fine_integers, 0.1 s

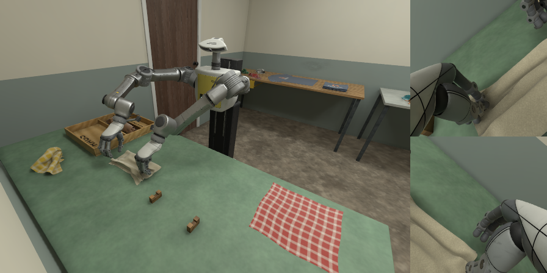R 860 -31 878, 10 2 -99, 98 19 10, 42, tips 14 21 134, 25 80 135, 7 80 135, -11 81 131. L 826 163 847, 5 -1 -100, -100 3 -5, 0, tips 20 -59 130, 28 -61 137, 5 -44 131, -12 -51 131. Base. Camera 1196 766 1410, -70 -52 -50, -61 79 3
85961,-3106,87771,19522,23794,1251,4241,1374,2128,13432,2485,7975,13512,652,8004,13521,-1137,8060,13141,82637,16275,84659,-21631,22376,-585,0,2021,-5858,13019,2841,-6099,13728,536,-4370,13096,-1153,-5110,13138,0,0,0

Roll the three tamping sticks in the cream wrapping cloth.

85958,-3085,87771,19523,23796,1250,4256,1327,2083,13354,2481,7982,13509,647,8072,13517,-1132,8130,13135,83204,16462,84769,-21626,22331,-605,0,1975,-6478,12661,2237,-4503,13113,536,-4807,13249,-1153,-5311,13138,19,-2,-1
